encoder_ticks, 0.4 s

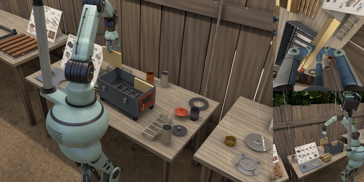R joints -26 34 88 -2 52 29, 499 243 995, 1 1 -100, 100 -4 1, 10, tips 0 -19 146, 7 7 142, -7 7 142. Torso joints 310. Base. Camera -800 -964 1902, 65 49 -58, 61 -79 0
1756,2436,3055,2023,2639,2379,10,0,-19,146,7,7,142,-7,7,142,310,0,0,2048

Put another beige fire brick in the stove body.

1866,2388,3176,2028,2562,2289,0,0,8,130,5,-11,136,-5,-11,136,310,0,0,2048
